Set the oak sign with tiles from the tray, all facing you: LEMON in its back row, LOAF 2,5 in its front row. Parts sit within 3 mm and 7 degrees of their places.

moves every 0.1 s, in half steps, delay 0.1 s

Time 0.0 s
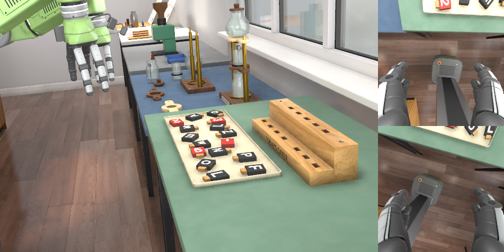C518 R433557525503600508543506410126t518426647i518574647m482574647r482426647e360522515 L427571611506600496515495401126t518574647i518426647m482426647r482574647e351532615

hold
Rt500506500i500494500m500494500r500506500
R504502498t500512500i500489500m500489500r500511500
R507502497i500489500m500489500r500511500
Rt500509499i500489499m500489499r500511499
Rt500506500i500489500m500489500r500511500
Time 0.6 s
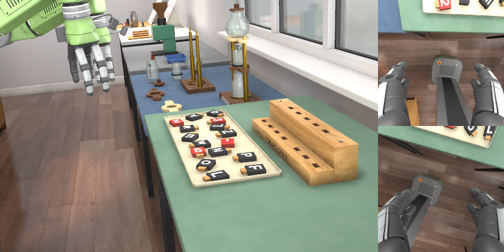C518 R434557525503600508543506410109t518438647i518563647m482563647r482437647e360522515 L428571611506600496515495401126t518574647i518426647m482426647r482574647e351532615

Rt500505500i500489500m500489500r500511500 L497498501
Rt500506500i500488500m500488500r500512500
Rt500507500i500489500m500489500r500511500
Rt500508500i500489500m500489500r500511500
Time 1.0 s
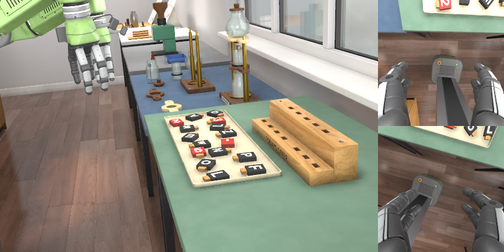C518 R434557525503600508543506410085t518446647i518547647m482547647r482453647e360522515 L427570611506600496515495401126t518574647i518426647m482426647r482574647e351532615

R497498501t500508500i500488500m500488500r500512500
Rt500508500i500488500m500488500r500512500
Rt500509500i500488500m500488500r500512500
Rt500509500i500488500m500488500r500512500
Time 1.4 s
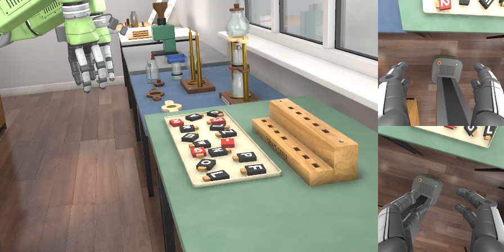C518 R434557525503600508543506410062t518456647i518534647m482534647r482466647e360522515 L428570611506600496515495401126t518574647i518426647m482426647r482574647e351532614

Rt500510500i500488500m500488500r500512500
Rt500512500i500487500m500487500r500513500
Rt500512500i500488500m500488500r500512500 B504501505
Rt500512500i500494500m500494500r500506500 B513505519
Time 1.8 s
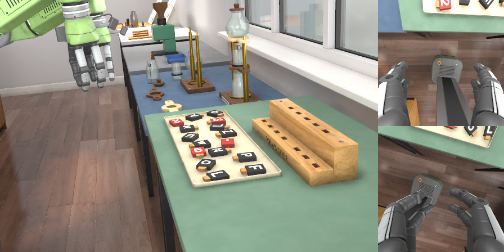C518 R434557525503600508543506410038t518468647i518522647m482522647r482478647e360522515 L427570611506600496515495401126t518574647i518426647m482426647r482574647e351532614

Rt500512500i500495500m500495500r500505500 B525511537
Rt500504500i500497499m500497499r500503499 B535516551
Rt500509497i500484494m500484494r500516494 B542519560
Rt500503500i500499500m500499500r500501500 B544520563
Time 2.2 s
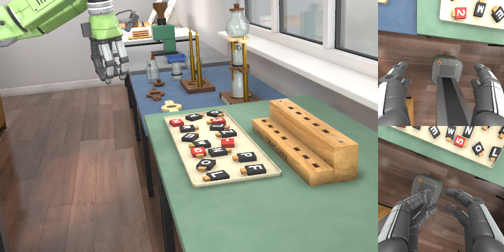C518 R449557541502600509554506416021t518479647i518515647m482515647r482485647e375522522 L432570627507600497527495404126t518574647i518426647m482426647r482574647e355532620

Rt500505498i500494498m500494498r500506498 B542519559
Rt500513495i500486493m500486493r500514493 B534516549
Rt500500501i500504501m500504501r500496501 B523511535
Rt500498502i500509503m500508503r500492503 L487494491 B511505518
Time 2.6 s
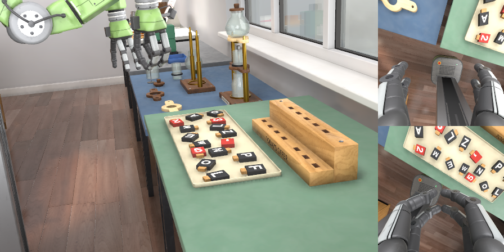C518 R469558571500600508567506426000t518489643i518503642m482506643r482494643e398522538 L438571652507600497543494410126t518574647i518426647m482426647r482574647e362532631

hold
hold
Ri500502501
Rm500501500r500499500
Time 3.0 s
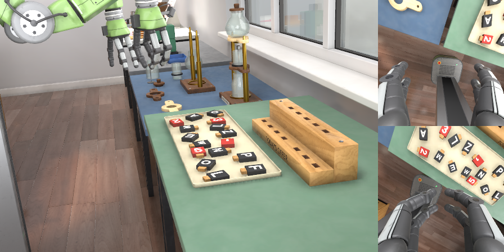C518 R468557572501600509568506427015t518484646i518515646m482515646r482485646e401522541 L436570652507600498545495411126t518574647i518426647m482426647r482574647e362532633

R506502506
hold
hold
hold
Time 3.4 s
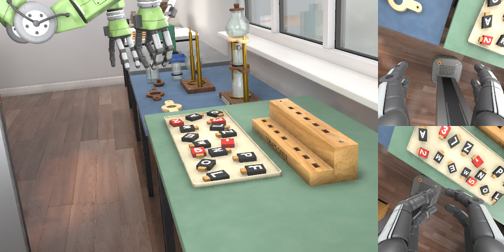C518 R470557573500600508568506427015t518484646i518516647m482515646r482485646e402522541 L437571653507600498545495411126t518574647i518426647m482426647r482574647e363532633

hold
hold
R498506499e500506500 L498506499e500506500
R500522500e500522500 L500522500e500522500
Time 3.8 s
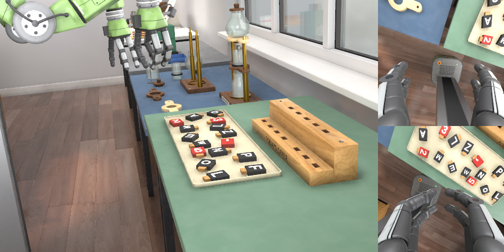C518 R469557572500600509568506427015t518484646i518516647m482515646r482485646e402522541 L437570653507600498545495411126t518574647i518426647m482426647r482574647e363532633

R502536501e500536500 L502536501e500536500
R500540500e500542500 L500542500e500542500
R500536500e500538500 L498536499e500538500
R498522499e500524500 L498522499e500526500
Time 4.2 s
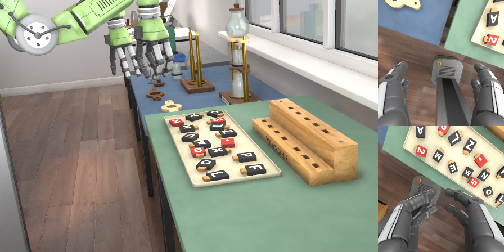C518 R469566572500600508568506427015t518484646i518516647m482515646r482485646e402529541 L437579653507600498545495411126t518574647i518426647m482426647r482574647e363539633

hold
hold
hold
hold
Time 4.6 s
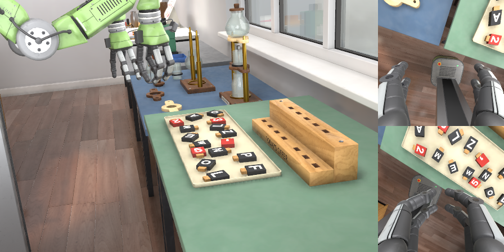C518 R469567572500600509568506427015t518484646i518516647m482515646r482485646e402532541 L437580653507600498545495411126t518574647i518426647m482426647r482574647e363542633

hold
R500504504502498501500
R501516513505496503500
R508530524511494505500
R517544537520490506500e516520508
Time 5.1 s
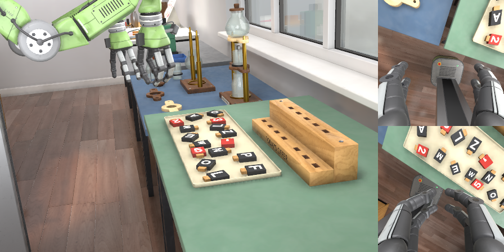C518 R470571575498599513570511430015t518484646i518516647m482515646r482485646e404534542 L437580653507600498545495411126t518574647i518426647m482426647r482574647e363542633

R524556548526486504500e521524508 Le500498500
R538564548528488501500
R564562512517498499500
R592548438495514497500
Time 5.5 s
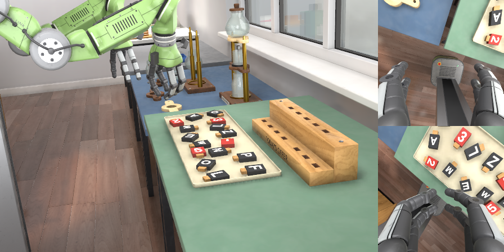C518 R477583584493596528575523438015t518484646i518515647m482515646r482485646e408539544 L437580653507600498545495411126t518574647i518426647m482426647r482574647e363542633

R606534364475528498500
R598522320466534502500
R576510306462536504500
R554498307462536507500
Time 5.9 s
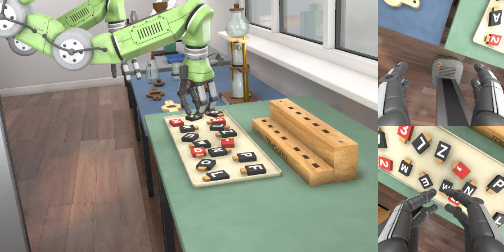C518 R500590549495600509557510419015t518484646i518515647m482515646r482485646e427540543 L437581653507600498545495411126t518574647i518426647m482426647r482574647e363542633

R533488317466532509500
R514482336469528511500
R502480363475524510500
R495482400481518507500
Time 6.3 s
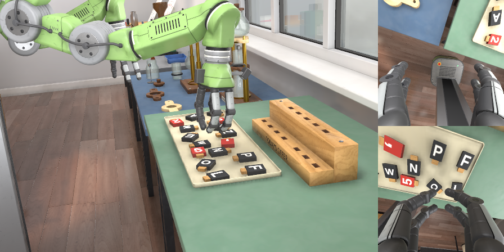C518 R504587513486599490538496408015t518484646i518515647m482515646r482485646e438536536 L437580653507600498545495411126t518574647i518426647m482426647r482574647e363542633

R491486435485510505500
R494490468492506502500
Re504530498
hold
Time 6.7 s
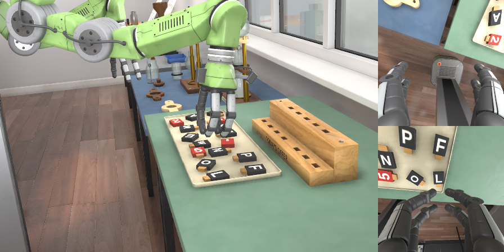C518 R504586504483598486533492406015t518484646i518515647m482515646r482485646e440535534 L437580653507600498545495411126t518574647i518426647m482426647r482574647e363542633

hold
hold
hold
R500524500500500514500
R504550500502502527500
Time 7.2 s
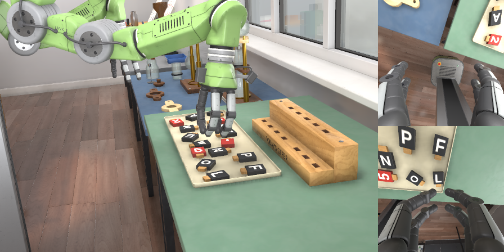C518 R504586504482597485533492406015t518484646i518515647m482515646r482485646e443535534 L437580653507600498545495411126t518574647i518426647m482426647r482574647e363542633

R506558502502504527500
R503552499503504518500
R498528499502502508500
R494506501
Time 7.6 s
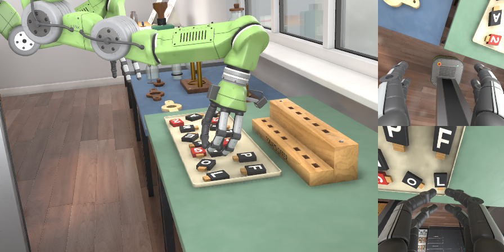C518 R504597504465593488532499405015t518484646i518515647m482515646r482485646e452534532 L437581653507600498545495411126t518574647i518426647m482426647r482574647e363542633

hold
hold
hold
hold
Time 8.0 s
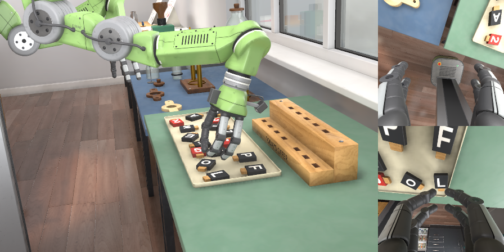C518 R504598504464593488532500405015t518484646i518515647m482515646r482485646e452534532 L437580653507600498545495411126t518574647i518426647m482426647r482574647e362542633

R502498501
hold
hold
R497498501
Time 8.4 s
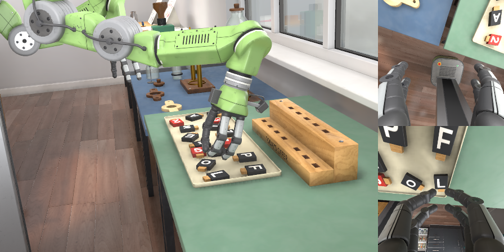C518 R504598504464593488532500405015t518484646i518515647m482515646r482485646e452534532 L437581653507600498545495411126t518574647i518426647m482426647r482574647e363542633

hold
hold
R494504498500498500500
R489512498
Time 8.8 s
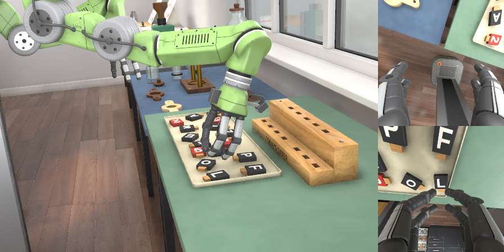C518 R504598504464593488532500405015t518484646i518515647m482515646r482485646e452534532 L437580653507600498545495411126t518574647i518426647m482426647r482574647e363542633

R491526499
R496536500
R497534501
R497524501
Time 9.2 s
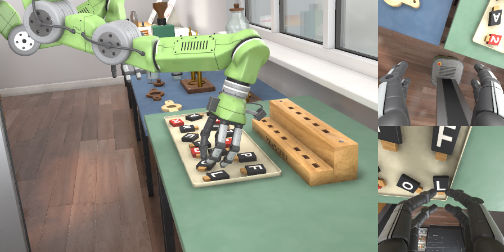C518 R503604504464593488533500405015t518484646i518515647m482515646r482485646e452537532 L437580653507600498545495411126t518574647i518426647m482426647r482574647e363542633

R497516501
R499510502
R496504510
R496504517
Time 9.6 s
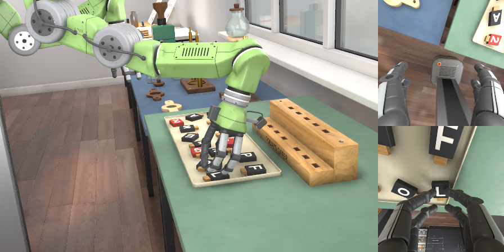C518 R503608504464593487533499405015t518484646i518515646m482515646r482485646e452538532 L437580653507600498545495411126t518574647i518426647m482426647r482574647e363542633

R497504519i500501500
R495504518
R494504513
R496500507t500500501
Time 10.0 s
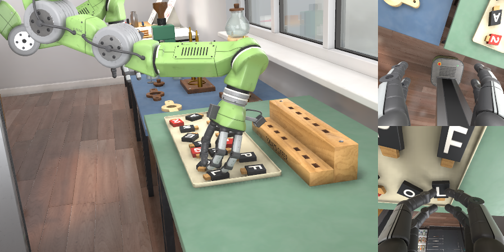C518 R503608507465593487533499405015t518485646i518516646m482515646r482485646e451539533 L437581653507600498545495411126t518574647i518426647m482426647r482574647e363542633

R496492502i500500501
R497482501t500496501i500504501m500504500r500496500
R505474503t500490500i500509500m500509500r500491500e504494500
R512472508t500488500i500511500m500512500r500488500
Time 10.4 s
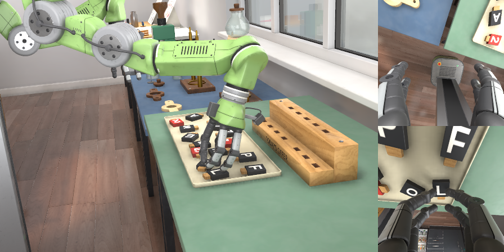C518 R503606508465593487533500405017t518484647i518517647m482516646r482484646e451538533 L437581653507600498545495411126t518574647i518426647m482426647r482574647e363542633

R508482505
hold
hold
hold
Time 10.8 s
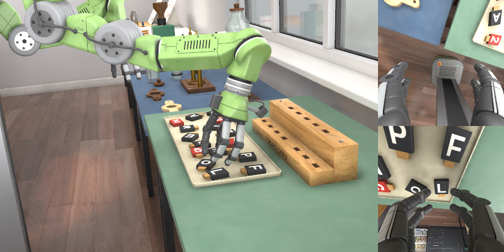C518 R505603509465593487533500405038t518473647i518527647m482527646r482473646e452537533 L437580653507600498545495411126t518574647i518426647m482426647r482574647e363542633

hold
hold
hold
R497496501
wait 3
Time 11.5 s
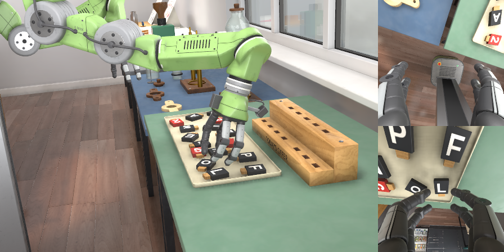C518 R505602508464593487533500405039t518472647i518527647m482528647r482472646e452536533 L437581653507600498545495411126t518574647i518426647m482426647r482574647e363542633

R497508501
R500516500
R500522500
R499526502
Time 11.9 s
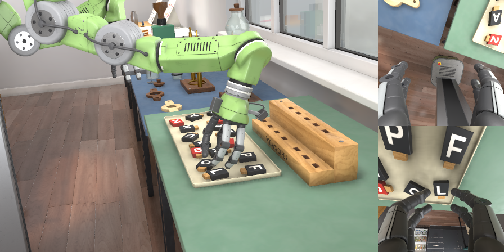C518 R505606508464593488533500405039t518472647i518527647m482528647r482472646e453538533 L437580653507600498545495411126t518574647i518426647m482426647r482574647e363542633

R497522501
R497516501
R497512501
R497510501
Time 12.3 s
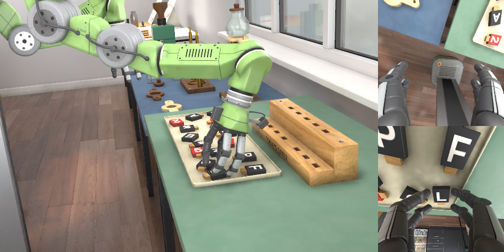C518 R505610508464593487533500405039t518472647i518527647m482528647r482472646e453539533 L437580653507600498545495411126t518574647i518426647m482426647r482574647e363542633

hold
Ri500501500
hold
Rt500506500i500495500m500495500r500505500
Ri500492500m500490500r500510500
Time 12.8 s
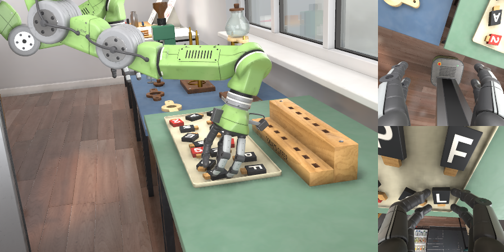C518 R505611508465593487533500405039t518473647i518527646m482528647r482472646e453539533 L437581653507600498545495411126t518574647i518426647m482426647r482574647e363542633

Ri500494500m500495500r500505500
Rt500501500i500501500m500495500r500505500
R497502501t500504499i500496499m500497499r500502499
Rt500509497i500489497m500490497r500509497
Rt500514495i500481494m500485494r500515494
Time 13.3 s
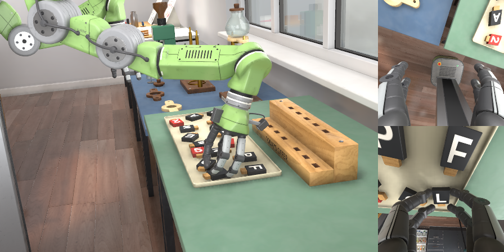C518 R505611508465593487533500405034t518476647i518525647m482520646r482480646e453539533 L437581653507600498545495411126t518574647i518426647m482426647r482574647e363542633

Rt500514495i500479493m500485494r500516494
R497496501t500514495i500479493
R497488501m500495499r500505499
R497470501t500512496i500482494m500499500r500501500
